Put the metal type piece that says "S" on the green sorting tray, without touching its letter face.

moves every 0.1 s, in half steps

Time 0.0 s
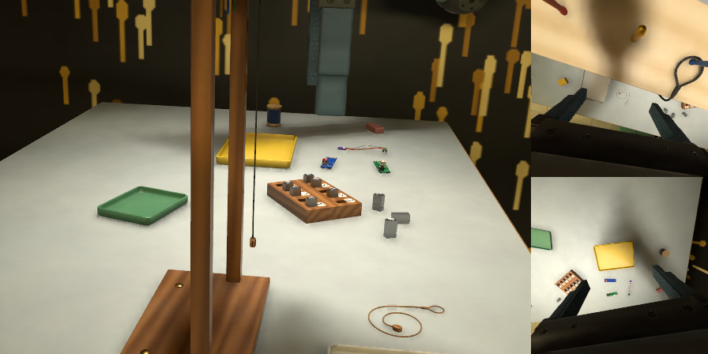C517 R492511541500600500500500600110e596503596 L513522386500600500500500600110e626478330

R502498502 L502496502500500500495
L511496511
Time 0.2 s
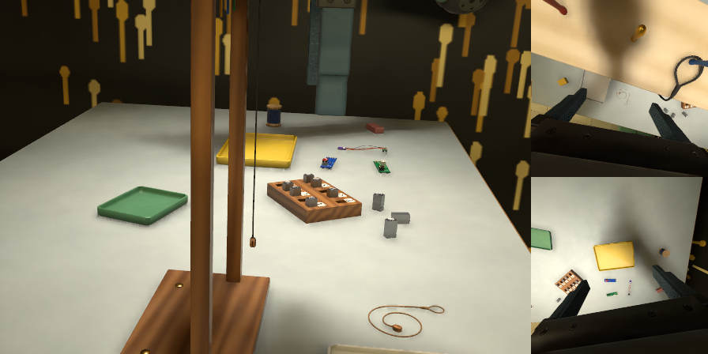C517 R492512541500600500500500600110e597503596 L513522386500600500500500600110e626478330

L523496528500500500487
L535500549
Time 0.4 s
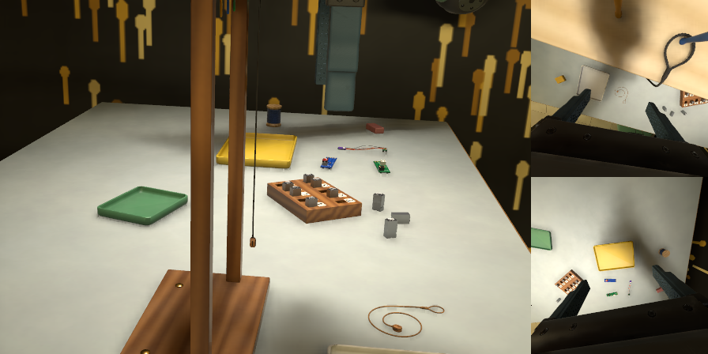C517 R492512541500600500500500600110e596503596 L515522389500600500500500600097e627479330

L543502570500500500490
L543506588500508500500
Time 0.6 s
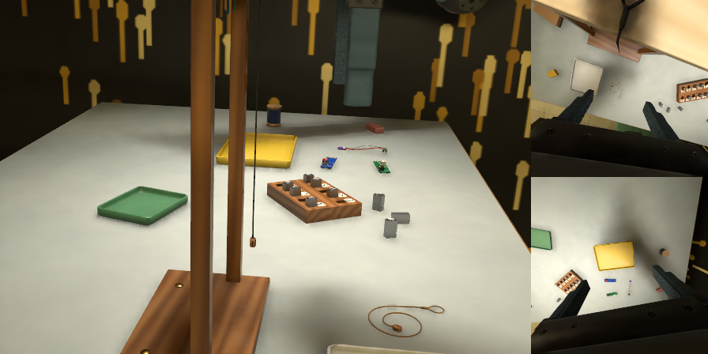C517 R492512541500600500500500600110e596503596 L520523397500600500500500600087e628481331

L538508601500522500490
L530514608500532500500
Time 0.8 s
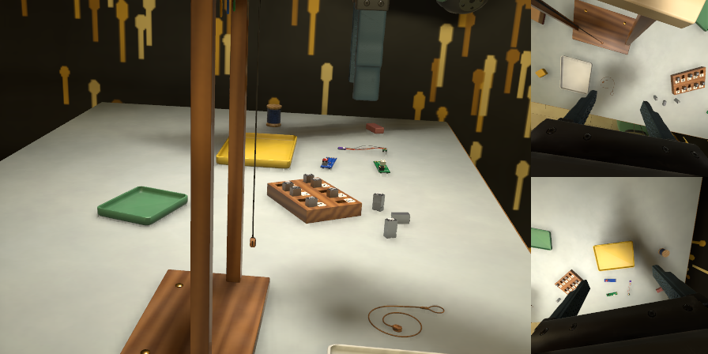C517 R492512541500600500500500600110e596503596 L524524408500600500510500599077e626483333

L520518607500536500490
R502496502 L511522611500540500500
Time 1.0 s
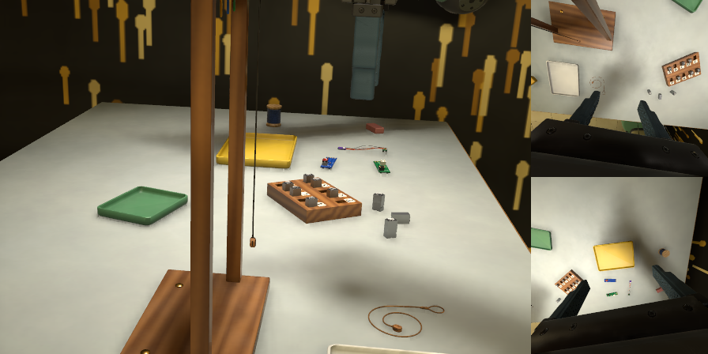C517 R492512541500600500500500600110e596503596 L525527419500600500523500597067e623486338

L500524610500540500490
L496524611500540500500
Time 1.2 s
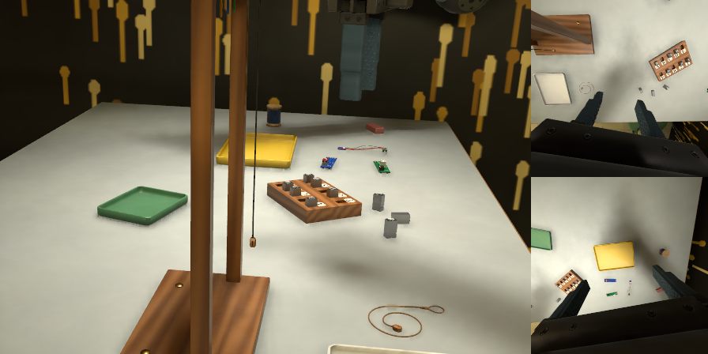C517 R492511541500600500500500600110e596503596 L525530430500600500538500593057e618489344

L494526607500538500490
L492526609500540500500
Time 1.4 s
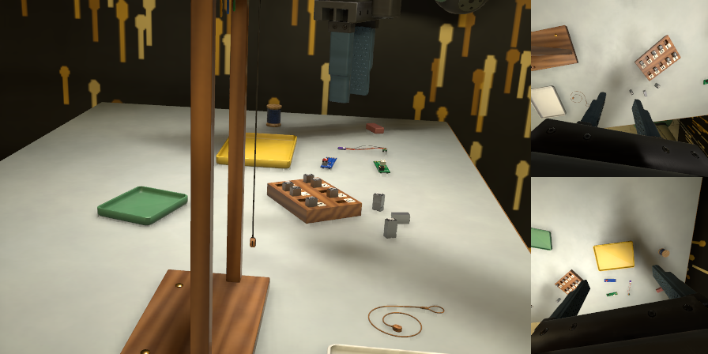C517 R492511541500600500500500600110e596503596 L524533442500600500550500586047e613492350

L492526605500538500490e443514572
L492530607500538500500
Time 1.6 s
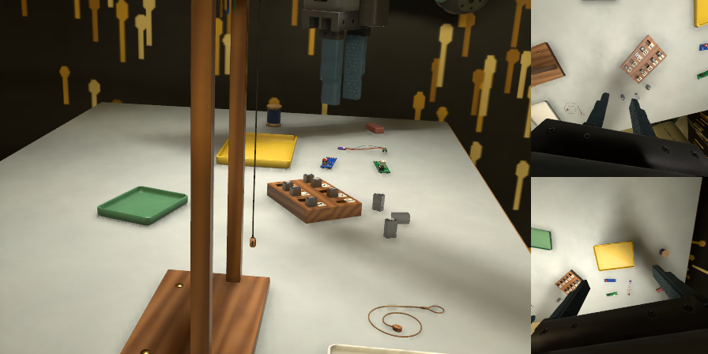C517 R492512541500600500500500600110e596503596 L523536453501600499562500578037e608493357

L492534603500538502496
L493548597502538502500
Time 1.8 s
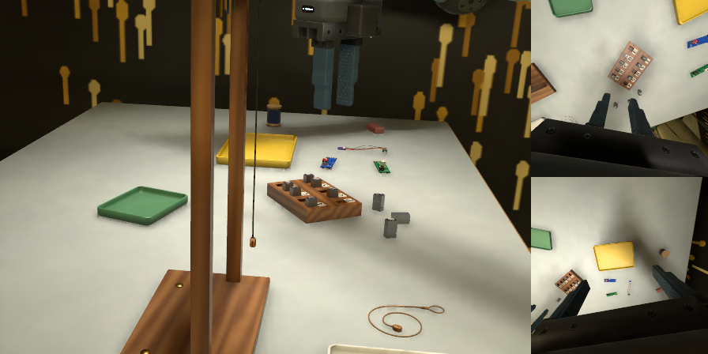C517 R492512541500600500500500600110e596503596 L522540463500600500573500569033e603495364

L492562589502540500500
L495572571500538500500
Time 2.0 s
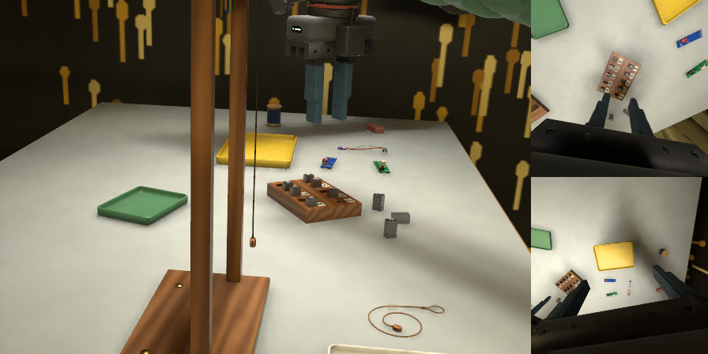C517 R492511541500600500500500600110e596503596 L521548473501600500582500557033e600497372

L497572551500532502500
L501562528500524502500
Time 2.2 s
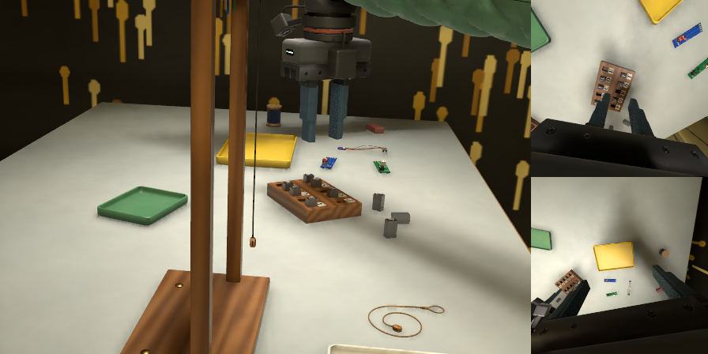C517 R492512541500600500500500600110e596503596 L521556477500600500588500548033e598499376

L501552514500516502500
R504496498 L503536506500508500500
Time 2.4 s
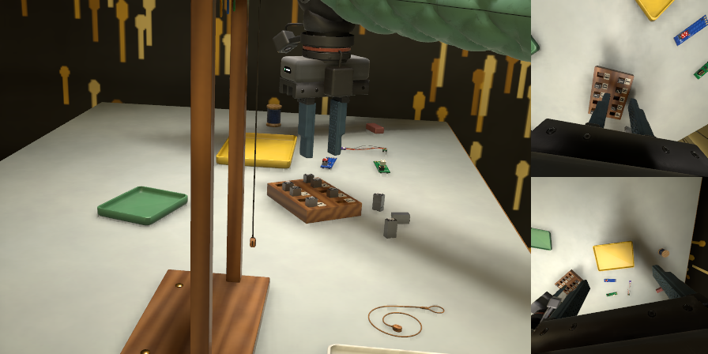C517 R492511541500600500500500600110e596503596 L521561478500600499590500544033e598500378

L502524502502504500500
L502510498
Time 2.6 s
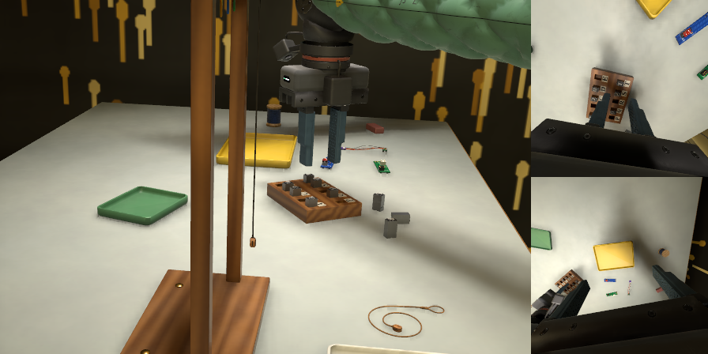C517 R492511541500600500500500600110e596503596 L521563478500600500590500543033e599501379

L502502498
hold
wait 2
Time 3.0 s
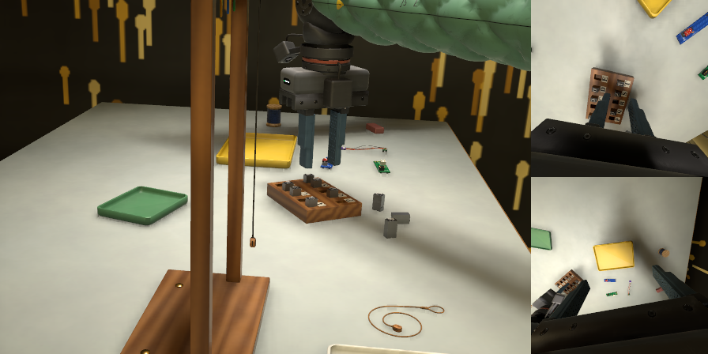C517 R492512541500600500500500600110e596503596 L521563478500600500590500543033e599501379

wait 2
L504494500
hold
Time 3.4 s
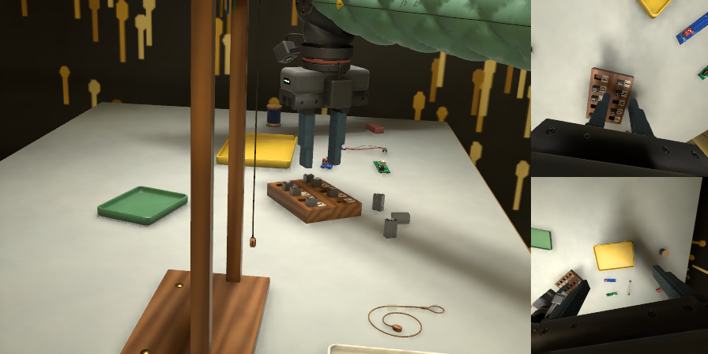C517 R492512541500600500500500600110e596503596 L521563478500600500590500543033e599501379

hold
L502500498500500500497
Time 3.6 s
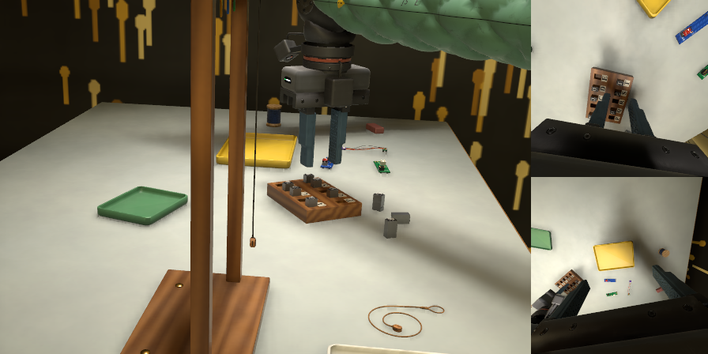C517 R492511541500600500500500600110e596503596 L521563478500600500590500543033e599501379

L500508498
L498518498
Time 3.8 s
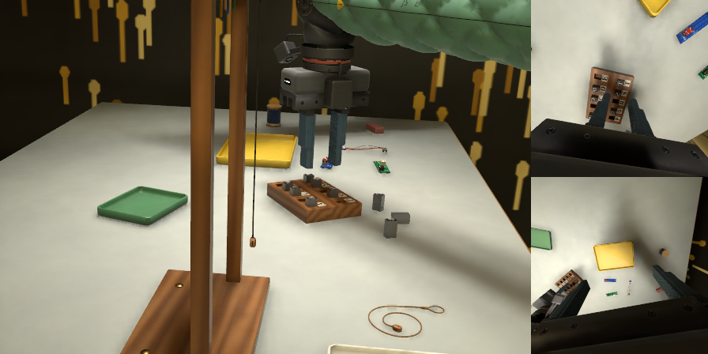C517 R492511541500600500500500600110e596503596 L521564478500600500590500543030e599501379

L498524500500498500497
L500524500500498500493
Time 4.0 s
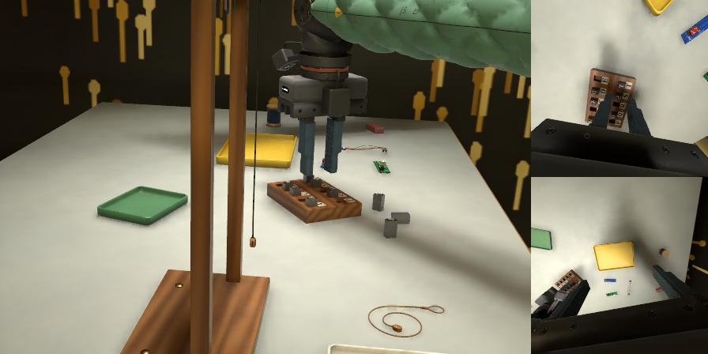C517 R492512541500600500500500600110e596503596 L520567478500600500590500543027e600502380

L502520500
L502512500
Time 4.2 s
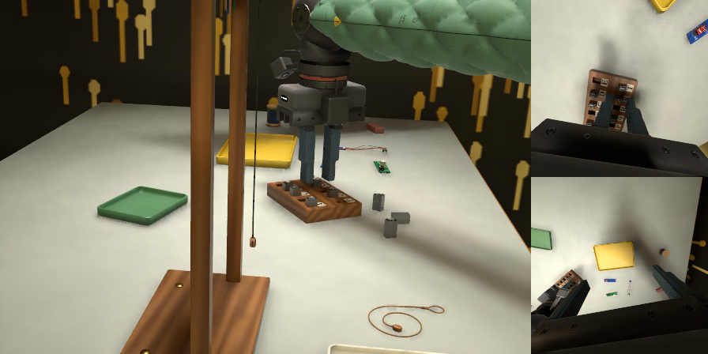C517 R492512541500600500500500600110e596503596 L520569478501600500590499544023e600503380

L504504500
L504500500
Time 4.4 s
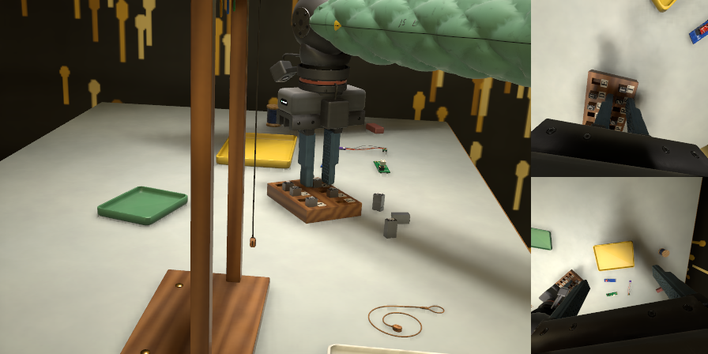C517 R492511541500600500500500600110e596503596 L520570478500600500590500544023e600503380

L502498500500500502496
hold
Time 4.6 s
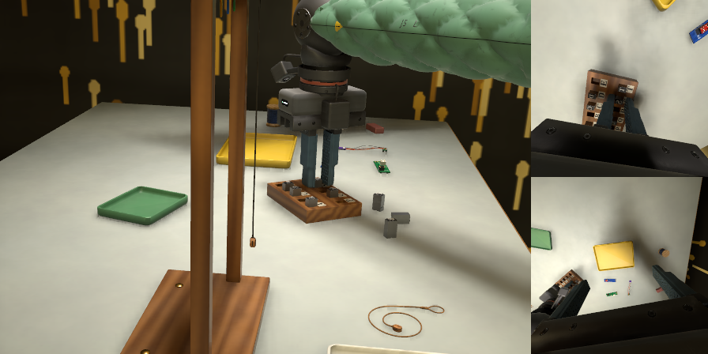C517 R492511541500600500500500600110e596503596 L520570478500600500590500544019e600503380

L502498500
L502498500500500500490
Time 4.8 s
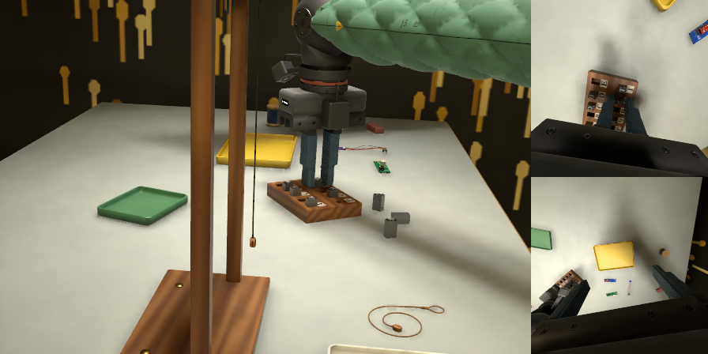C517 R492512541500600500500500600110e596503596 L520570478500600500590500544019e601503380

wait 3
L502498500500500500496
hold
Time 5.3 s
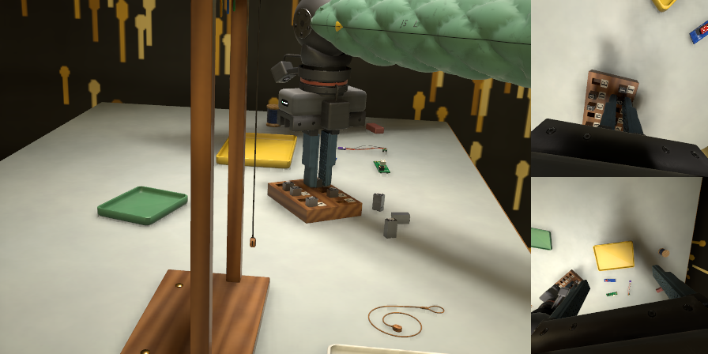C517 R492511541500600500500500600110e596503596 L520570478500600500590500544012e600503380

hold
L502492500
L502486500
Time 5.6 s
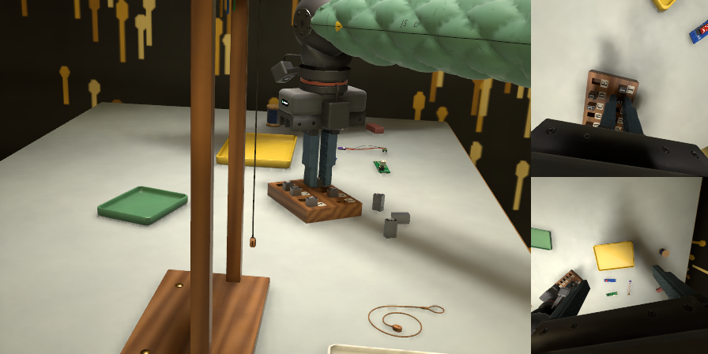C517 R492512541500600500500500600110e596503596 L520570478500600500590500544012e600503380

L502476500
L502468500
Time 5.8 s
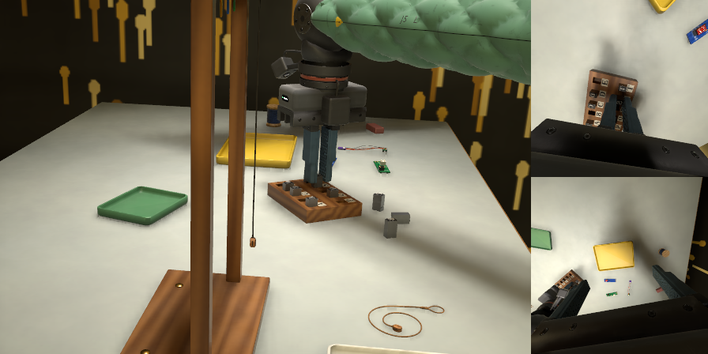C517 R492512541500600500500500600110e596503596 L520568478500600500590500544012e600503380

L500456498e482480502
L491446495e478476502
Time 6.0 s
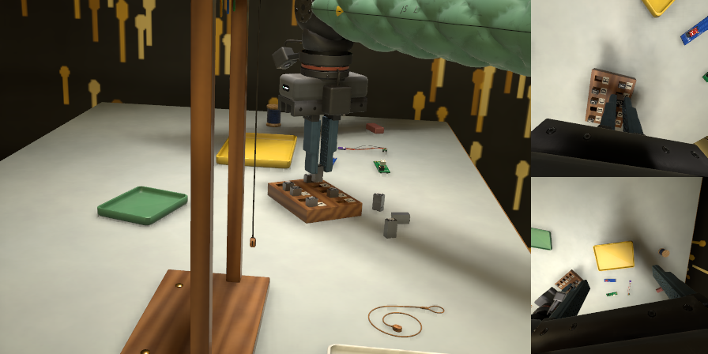C517 R492511541500600500500500600110e596503596 L520564478500600500590500544012e599501379

L471440491
R502498500 L451444487
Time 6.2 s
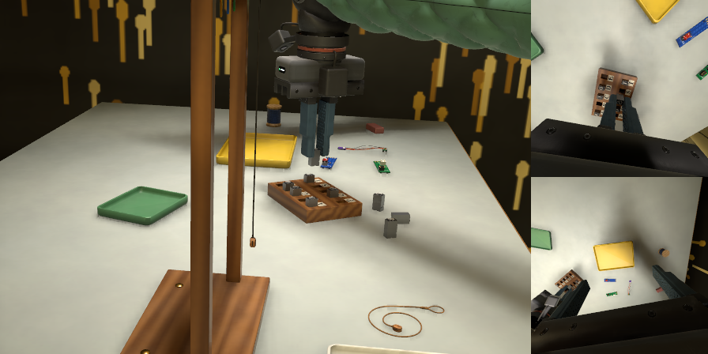C517 R492511541500600500500500600110e596503596 L519560478500600500590500544012e597498378

L426460479
L405478471
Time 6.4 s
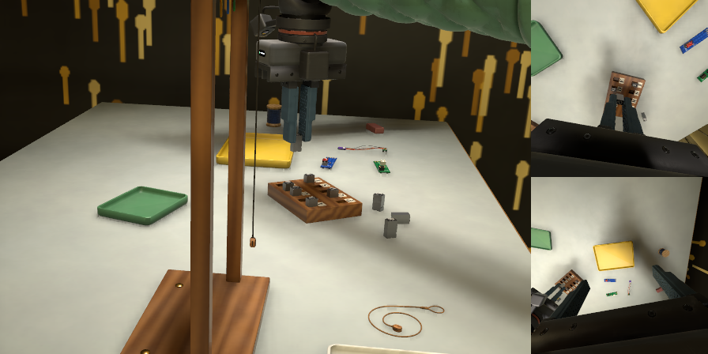C517 R492512541500600500500500600110e596503596 L510554475500600500590500544012e594495380

L401496469
L397498470
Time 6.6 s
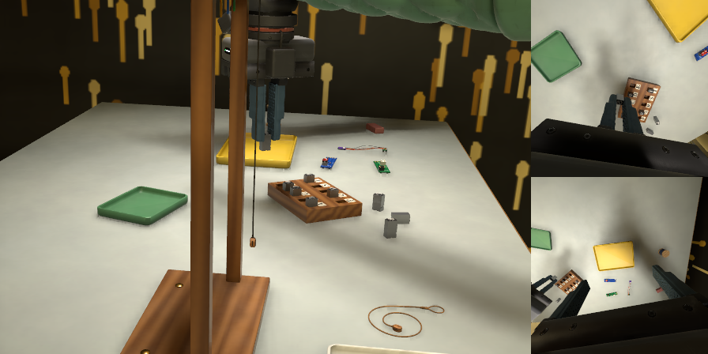C517 R492512541500600500500500600110e596503596 L499554472501600500590499544012e590493383

L397500470
L399502471
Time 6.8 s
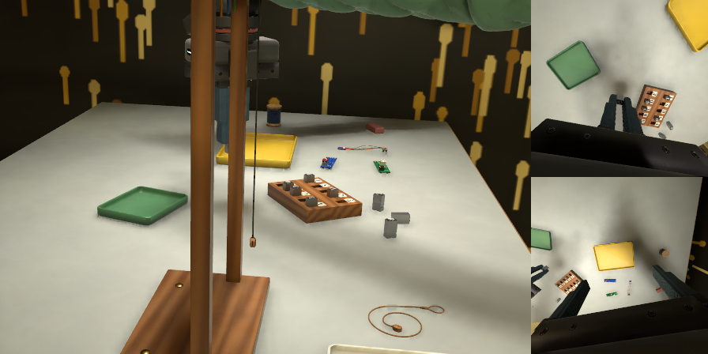C517 R492512541500600500500500600110e596503596 L488554469501600500590499544012e585490388

L399508469
L405516471
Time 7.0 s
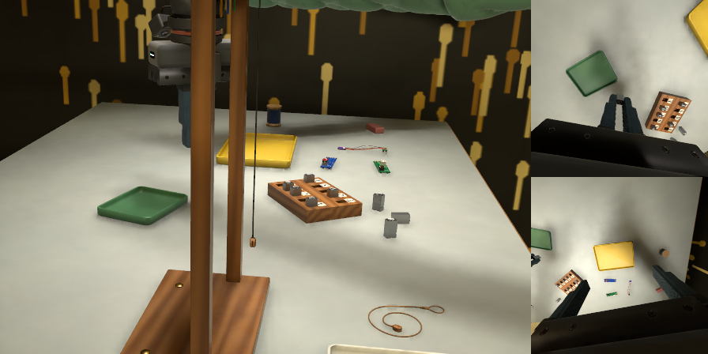C517 R492512541500600500500500600110e597503596 L477555466501600500590499544012e581487394

L423534477
L448550485498500502500
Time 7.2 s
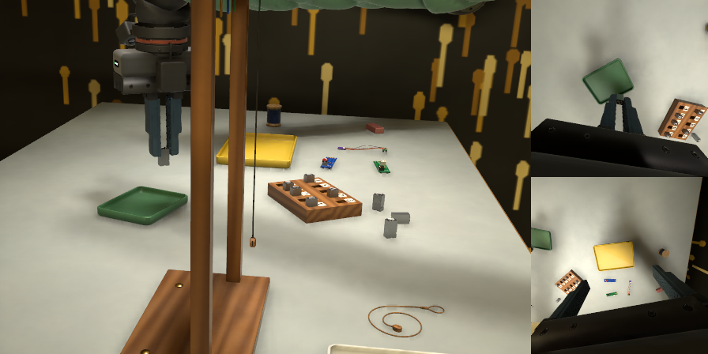C517 R492512541500600500500500600110e597503596 L469557464501600501590499544012e577484401

L475554490
L491544495
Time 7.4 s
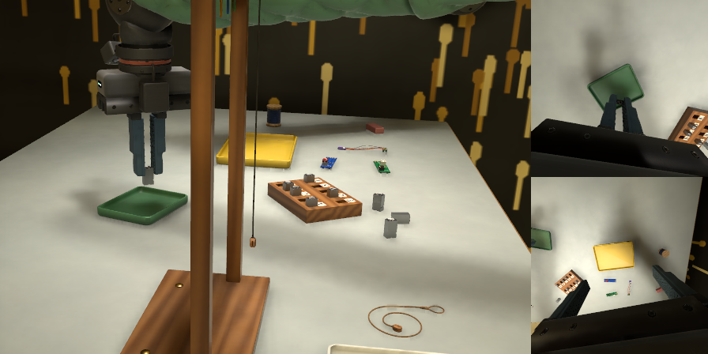C517 R492512541500600500500500600110e597503596 L464565463501600500590499544012e576484406

L500530498
L502518498
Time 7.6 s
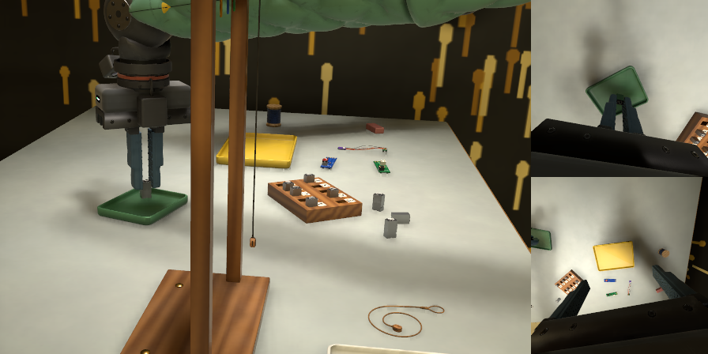C517 R492512541500600500500500600110e597503596 L464569463500600500590500544012e576485408

hold
L504500500
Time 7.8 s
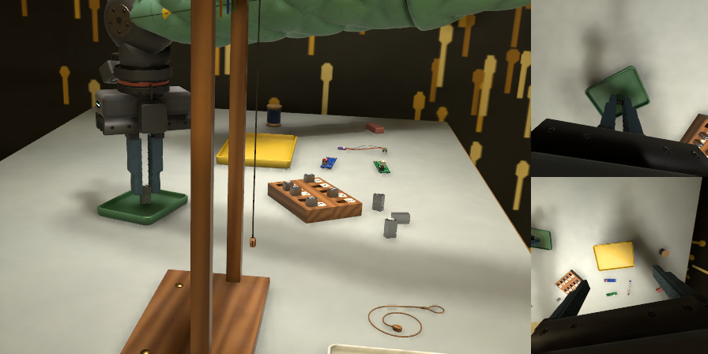C517 R492511541500600500500500600110e597503596 L464570462500600500590500544012e576485409

hold
hold
hold
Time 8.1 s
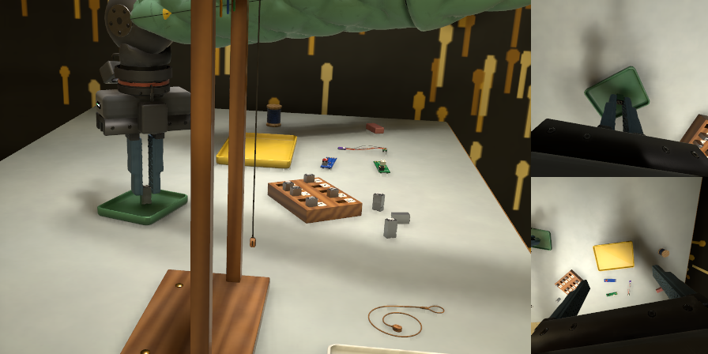C517 R492512541500600500500500600110e597503596 L464570462500600500590500544012e576485409

L504500500
L504502498e487488531
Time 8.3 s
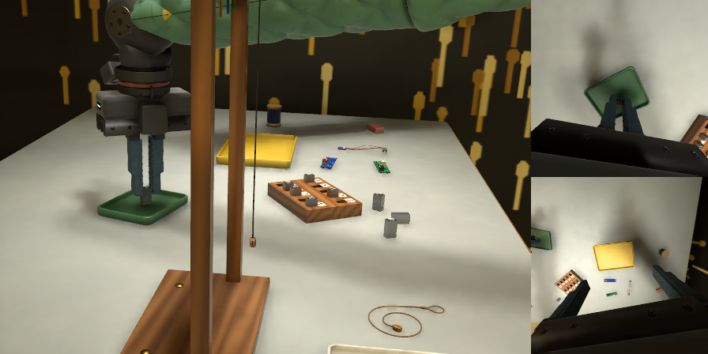C517 R492512541500600500500500600110e597503596 L464570462500600500590500544012e576486409

L502502498
L500500498
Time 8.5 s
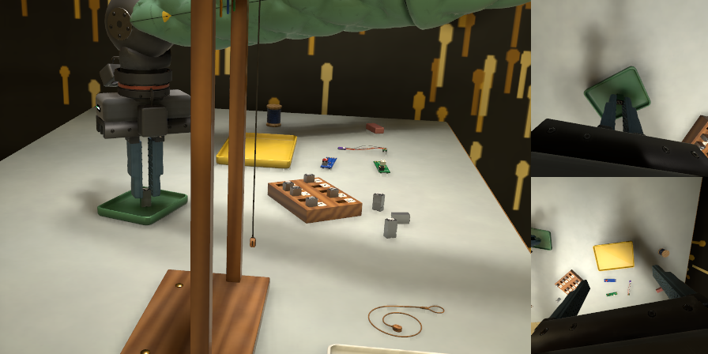C517 R492512541500600500500500600110e597503596 L464571462500600500590500544012e576485409

hold
L504496500
hold
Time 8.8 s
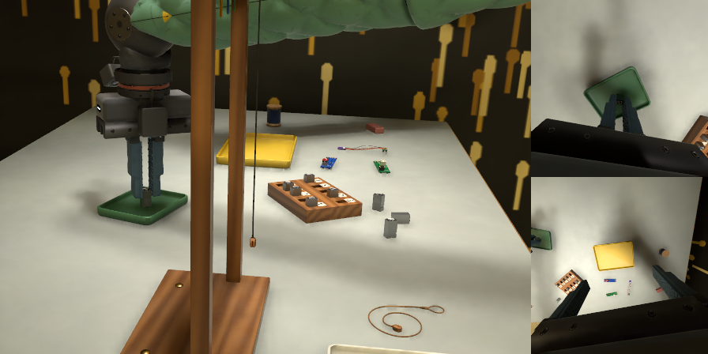C517 R492512541500600500500500600110e597503596 L464571462500600500590500544012e576485409

hold
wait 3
L502496500500500500525
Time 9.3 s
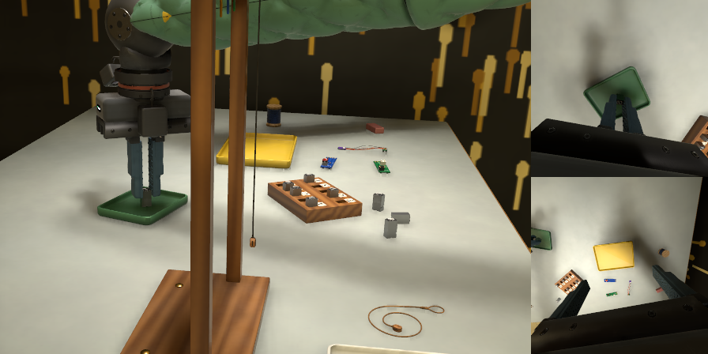C517 R492512541500600500500500600110e597503596 L464571462500600500590500544012e576485409

hold
hold
